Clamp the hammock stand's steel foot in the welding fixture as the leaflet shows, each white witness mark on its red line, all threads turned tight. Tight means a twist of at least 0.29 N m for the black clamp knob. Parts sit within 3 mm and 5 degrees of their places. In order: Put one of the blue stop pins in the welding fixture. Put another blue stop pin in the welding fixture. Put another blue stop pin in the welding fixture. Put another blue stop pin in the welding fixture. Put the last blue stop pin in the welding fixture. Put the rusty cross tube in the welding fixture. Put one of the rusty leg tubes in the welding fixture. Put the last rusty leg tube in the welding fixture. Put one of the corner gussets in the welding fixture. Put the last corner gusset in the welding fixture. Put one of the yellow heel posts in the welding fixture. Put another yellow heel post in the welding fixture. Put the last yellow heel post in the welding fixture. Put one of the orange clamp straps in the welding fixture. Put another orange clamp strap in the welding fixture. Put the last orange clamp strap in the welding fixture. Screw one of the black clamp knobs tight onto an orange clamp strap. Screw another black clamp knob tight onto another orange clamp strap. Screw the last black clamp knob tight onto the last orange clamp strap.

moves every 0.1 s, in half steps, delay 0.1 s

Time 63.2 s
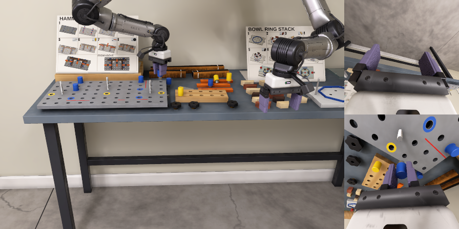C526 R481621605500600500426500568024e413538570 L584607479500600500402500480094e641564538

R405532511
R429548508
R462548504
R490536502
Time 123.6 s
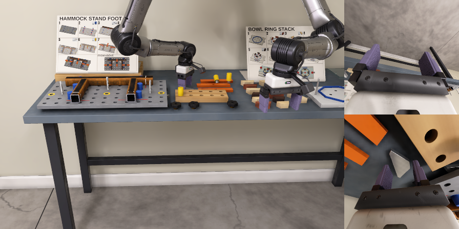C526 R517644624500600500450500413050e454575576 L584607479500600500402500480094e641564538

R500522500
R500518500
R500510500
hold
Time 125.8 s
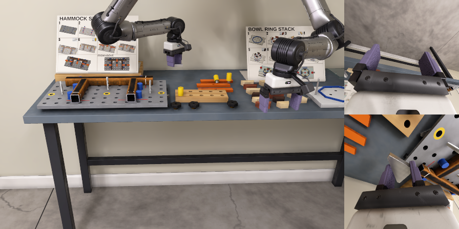C526 R499614621500600500427500432037e431560576 L584607479500600500402500480094e641564538

R425494485500536500500
R426498488500536500500
R424500487498536499500
R422500486500538500500
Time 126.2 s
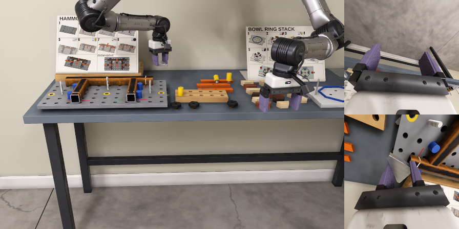C526 R483613618500600500411500454037e419547571 L585607479500600500402500480094e641564538

R425498485500538500500
R425498485500536500500
R422500486500536500500
R422500486500538500500
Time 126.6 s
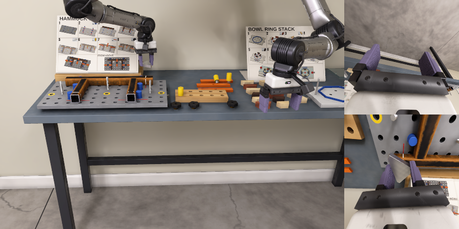C526 R466613615500600500402500481037e410533566 L585607479500600500402500480094e641564538

R425498485499538502500
R425498485499538502500
R425498485500536500500
R422498486500536500500
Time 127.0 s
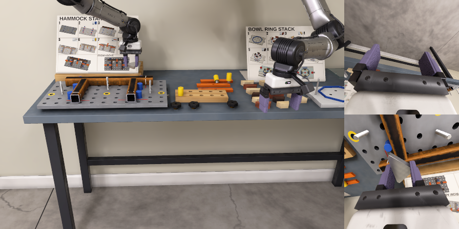C526 R450613612500600500400500509037e405521561 L585607479500600500402500480094e641564538

R422500486500538500500
R425500485500538500500
R425500485502538501500
R424502487502538501500
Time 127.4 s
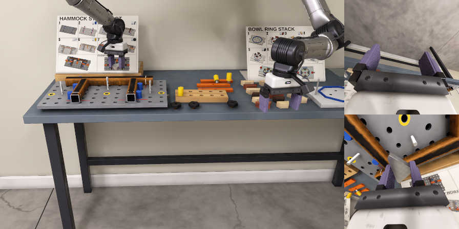C526 R433614609500600500407500537037e403512557 L585607479500600500402500480094e641564538

R425508485500538500500
R427518486500536500500
R430540488499534502500
R439560488499530502500
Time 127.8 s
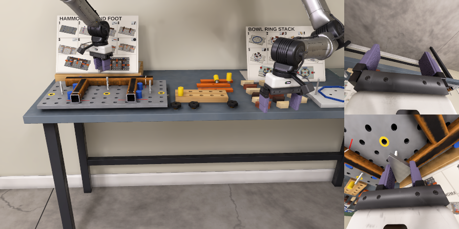C526 R417618606500600500420500560037e403510556 L584607479500600500402500480094e641564538

R463560493500520500500
R484546497
R496526498
hold
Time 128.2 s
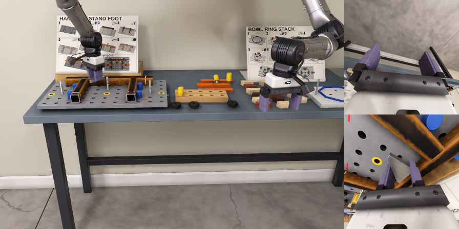C526 R412629605500600500426500567037e404516558 L585607479500600500402500480094e641564538

R500500500500502500500
hold
hold
R500504500
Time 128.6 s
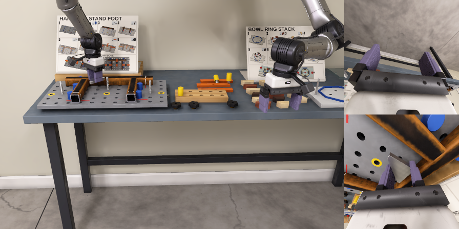C526 R412629605500600500426500567037e404516558 L585607479500600500402500480094e641564538

R499512502e505516498
R502528501
R501538498
R500536500
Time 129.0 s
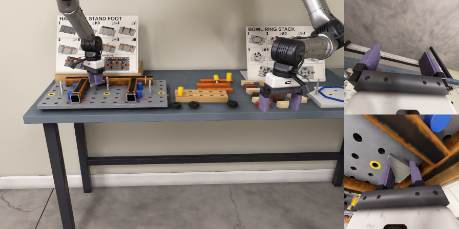C526 R412635605500600500426500567037e405521559 L585607479500600500402500480094e641564538

R497526501
R499516502
R500510500
hold
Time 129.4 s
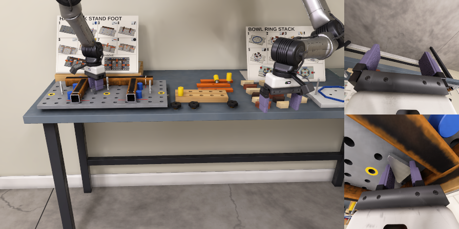C526 R412639605500600500426500567037e407525561 L584607479500600500402500480094e641564538

hold
hold
R500500500500500500510
R500500500500500500509
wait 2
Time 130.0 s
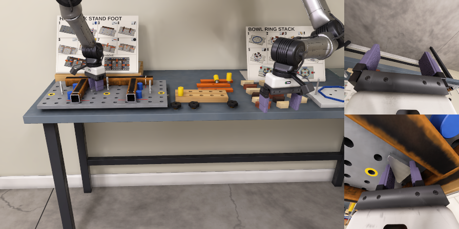C526 R412639605500600500426500567045e407525561 L584607479500600500402500480094e641564538

hold
hold
R500490500
R500474500
R509472491
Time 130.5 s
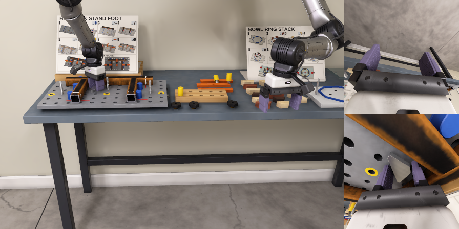C526 R412638605500600500426500567046e406523560 L585607479500600500402500480094e641564538

R531482473
R550496458
R553504452
R540512464
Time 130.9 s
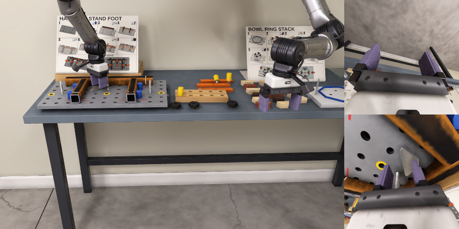C526 R419635599500600500426500567046e405520556 L585607479500600500402500480094e641564538

R520520483
R503520499
R496516504
R489510508
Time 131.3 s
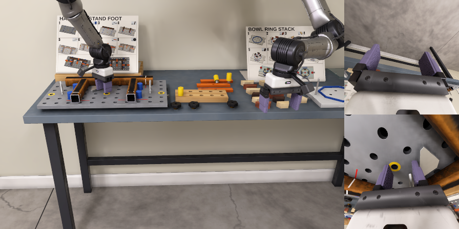C526 R423638596500600500426500567046e406523557 L585607479500600500402500480094e641564538

R484504514
R480500519
R476500522
R479500521
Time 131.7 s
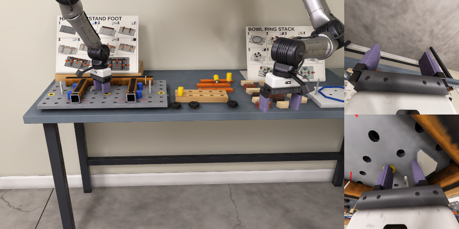C526 R419639599500600500426500567046e406523558 L585607479500600500402500480094e641564538

R482500518
R485500513
R488500507
R493500505
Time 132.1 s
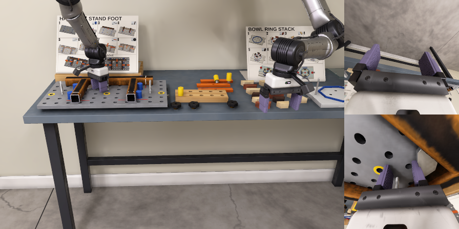C526 R416639602500600500426500567046e406524560 L584607479500600500402500480094e641564538

hold
R499500502
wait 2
R501496498
R504490497
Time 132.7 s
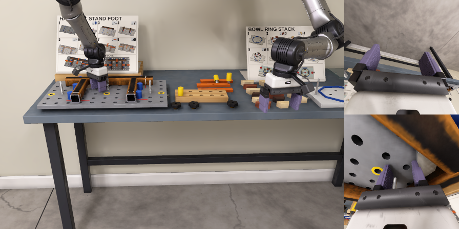C526 R415639603500600500426500567046e406524560 L585607479500600500402500480094e641564538

R504470497
R504448497500500500460
R518426500500494500460
R541418502500488500460
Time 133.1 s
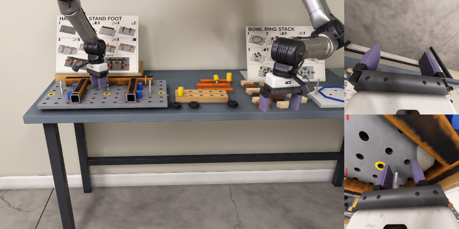C526 R416631602500600500426500567046e404515557 L584607479500600500402500480094e641564538

R572440502500482500500
R597470503498474499500
R610490503498470499463
R612498504500470500500
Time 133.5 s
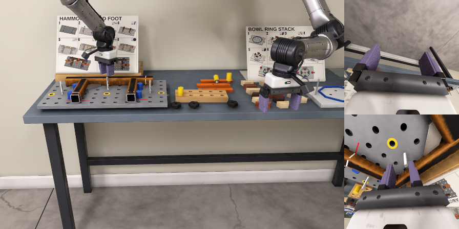C526 R433620603500600500416500554023e404514556 L584607479500600500402500480094e641564538

R610500503501470498500e516556512
R610500503501470498500e521564512
R610502503500470500500
R611500506500470500500
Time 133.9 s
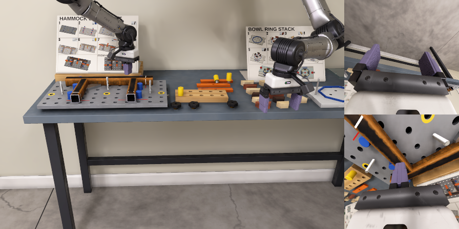C526 R457620603500600500406500534000e408528559 L584607479500600500402500480094e641564538

R611500506500470500500
R610502503500470500500
R610506503500470500500
R606516503498470499500
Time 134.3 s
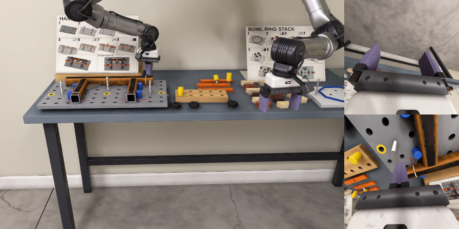C526 R481620603499600500401499512000e418546564 L584607479500600500402500480094e641564538

R586542502498476499500e567580509
R564566502500482500500e562568501
R536566500
R513550500
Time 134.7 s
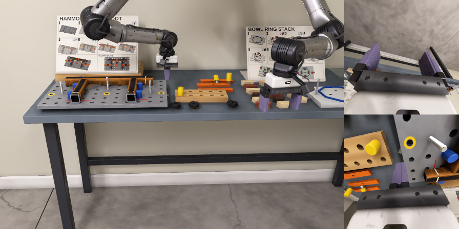C526 R498630604500600500400500496000e430560566 L585607479500600500402500480094e641564538

R500528500501500498500
hold
hold
hold
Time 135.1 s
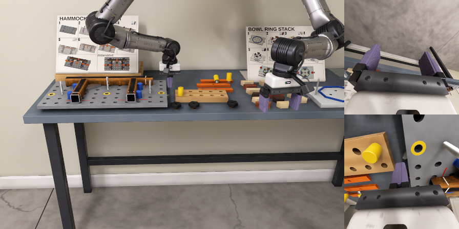C526 R498635604500600500400500495000e431561566 L584607479500600500402500480094e641564538

R498516499
R498532499
R500536500
R500532500
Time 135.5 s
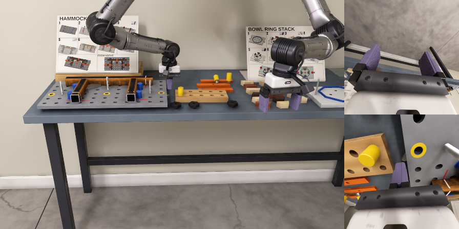C526 R498639604500600500400500496000e432562566 L584607479500600500402500480094e641564538

R498528499
R498524499
R500520500
R502514501
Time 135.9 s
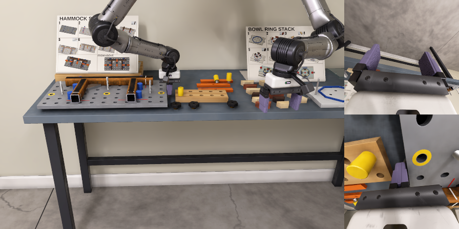C526 R498646604500600500400500495000e435564566 L584607479500600500402500480094e641564538

R507508504
R514510507
R517510515
R511510519
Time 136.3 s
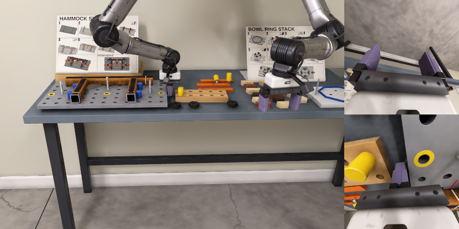C526 R500646605500600500400500496000e436565567 L584607479500600500402500480094e641564538

R501510521
R500510522
R500510518
hold
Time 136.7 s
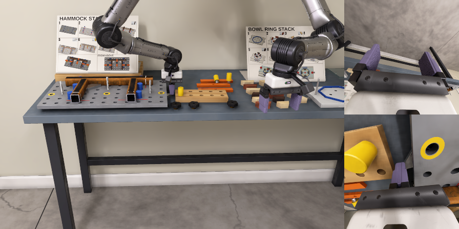C526 R501646608500600500400500496000e437566570 L584607479500600500402500480094e641564538

hold
hold
R497510523
R496510540
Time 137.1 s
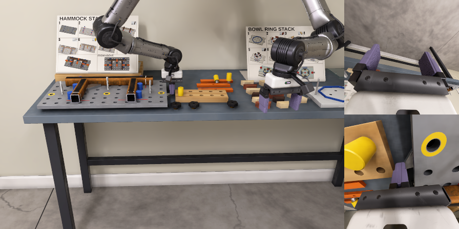C526 R501646609500600499400500496000e438566571 L584607479500600500402500480094e641564538

R498510550
R502510541
R514510536
R529510537
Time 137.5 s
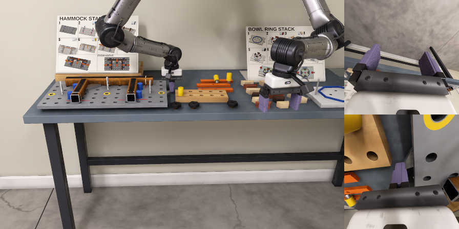C526 R501646618500600499400500495000e440567577 L584607479500600500402500480094e641564538

R543510530
R551510519e542524514
R553510510500500500500
R553510510
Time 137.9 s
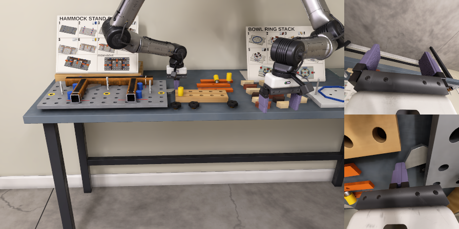C526 R509646624500600500400500495000e448571581 L584607479500600500402500480094e641564538

R549510518
R541510525
R530510530
R517508533
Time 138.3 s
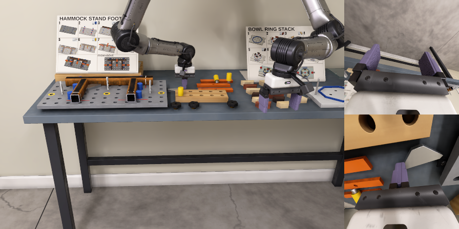C526 R518646628499600500400499495000e455573585 L584607479500600500402500480094e641564538

R507498521
R502486510
R499464502500504500500
R496450498500510500540
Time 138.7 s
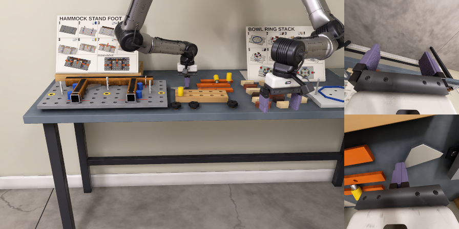C526 R519644632500600500400500496000e454573588 L585607479500600500402500480094e641564538

R493456496500522500540
R492472494500534500540
R492484494500538500540
R490492493500540500540
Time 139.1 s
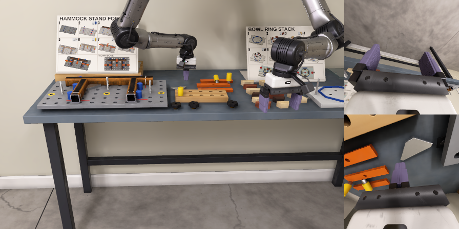C526 R518635631500600500401500515007e449569590 L584607479500600500402500480094e641564538

R489498495500540500540
R490500493500538500535
R492500494500538500500
R492500494498538499500
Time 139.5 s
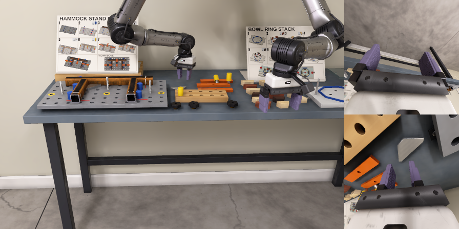C526 R516635629500600500410499543043e446566593 L584607479500600500402500480094e641564538

R489500495498538499500e486488506
R489500495500538500500
R490500493500538500500
R492500494500540500500
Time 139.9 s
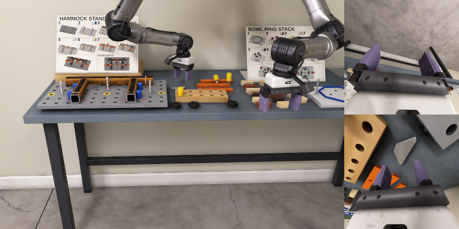C526 R514635628500600500426500567056e443563595 L584607479500600500402500480094e641564538

R490500493500540500500
R490500493500538500500
R490502493500538500500
R491502496500538500500
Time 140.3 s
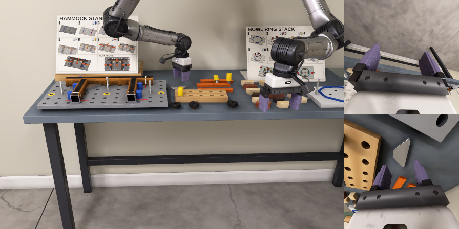C526 R512635627500600500448500586056e440560598 L584607479500600500402500480094e641564538

R492506494500538500500
R492508494500536500500
R491514496500528500500
R495518497500518500500
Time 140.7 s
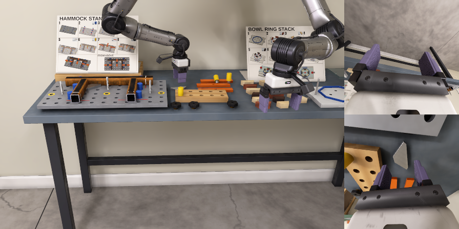C526 R510636625500600500474500597056e439557601 L584607479500600500402500480094e641564538

R498512499500510500500
R500504500
hold
hold
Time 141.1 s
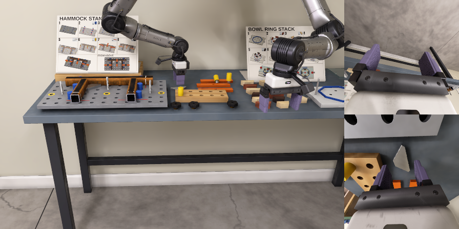C526 R509638625500600500480500598056e439557601 L584607479500600500402500480094e641564538

R502510496500494500500
R504522497500490500500
R504524497500490500500
R504518500500492500500
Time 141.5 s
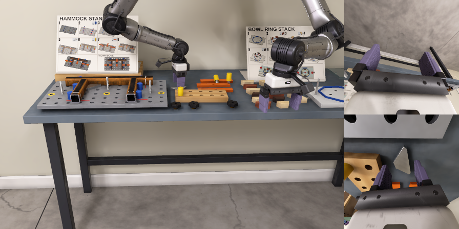C526 R510642625500600500475500597056e441559600 L585607479500600500402500480094e641564538

R503512499
R500510500
R498508499
R500508500
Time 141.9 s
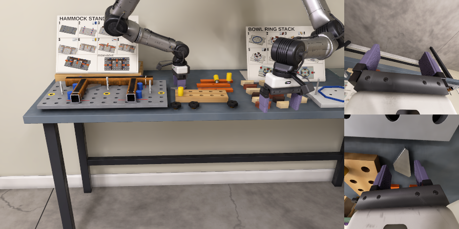C526 R510644625500600500473500596056e442560600 L584607479500600500402500480094e641564538

R500514500
R500520500e508510493
R500518500
R500510500
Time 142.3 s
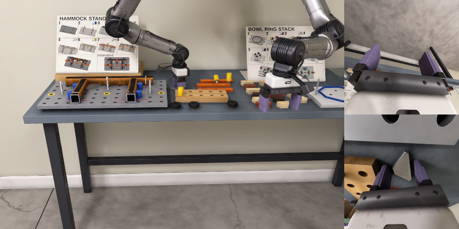C526 R510647625500600500473500596056e443561599 L584607479500600500402500480094e641564538

R500504500
hold
R500500500500500500460
R500500500500500500460
R500500500500500500460
hold
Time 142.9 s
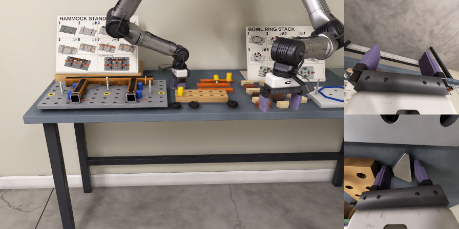C526 R510648625500600500473500596056e443562599 L584607479500600500402500480094e641564538

hold
hold
R500500500500500500460
R500500500500500500461
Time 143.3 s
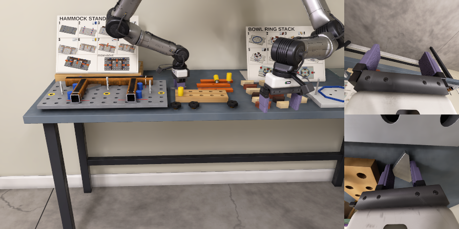C526 R510648625500600500473500596038e443562599 L584607479500600500402500480094e641564538

R500496500
R500474500
R497448501500498500500
R487422498500490500500
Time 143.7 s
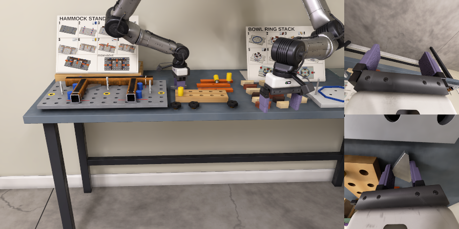C526 R510643624500600500473500596037e441560599 L585607479500600500402500480094e641564538

R476410495500480500500
R464424491500470500500
R459450489500464500500
R457472488498464499500
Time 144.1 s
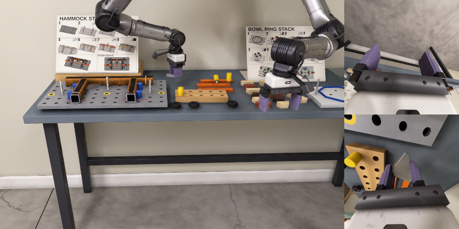C526 R503627623500600500454500589037e431553595 L584607479500600500402500480094e641564538

R457488488498464499500
R456496489500462500500
R457500488502462501500e477490457
R457500488500462500500e478490458
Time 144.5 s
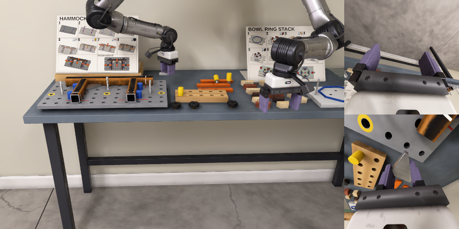C526 R493625620500600500431500572037e425550587 L584607479500600500402500480094e641564538

R457500488500462500500
R456498489500462500500
R456498489500464500500
R456500489500464500500
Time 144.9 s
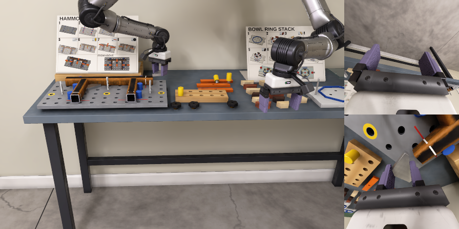C526 R484625618500600500413500550037e420546579 L584607479500600500402500480094e641564538

R457500488500462500500
R457498488499462502500
R457498488499462502500
R456500489500462500500
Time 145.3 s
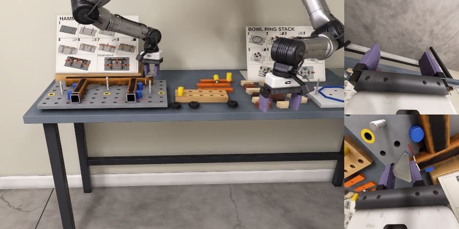C526 R475625616500600500403500523037e416542573 L584607479500600500402500480094e641564538

R454500489500464500500
R454498489500464500500
R457498488500462500500
R459498489502462501500
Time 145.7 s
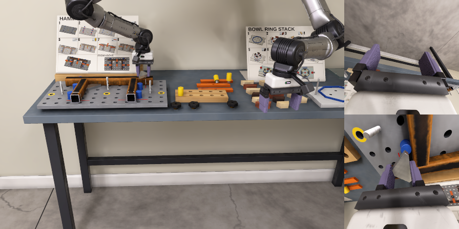C526 R466626613500600500400500499037e413538569 L584607479500600500402500480094e641564538

R457500488500464500500
R457500488500464500500
R456498489500462500500
R457498488500462500500
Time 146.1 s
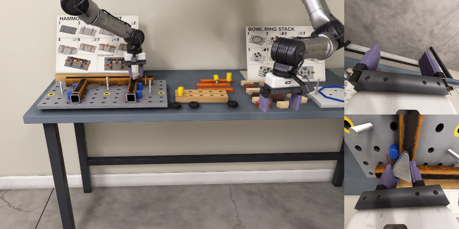C526 R456626611500600500405500468037e410532563 L584607479500600500402500480094e641564538

R456498489500462500500
R457500488500464500500
R455502487500464500500
R457504488500464500500
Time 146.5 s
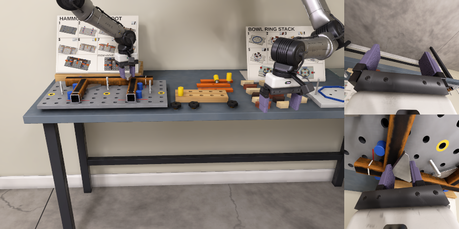C526 R448626609500600500416500446037e408528560 L585607479500600500402500480094e641564538

R461506489499464502500
R468512493499472502500
R479516494500482500500
R490512497
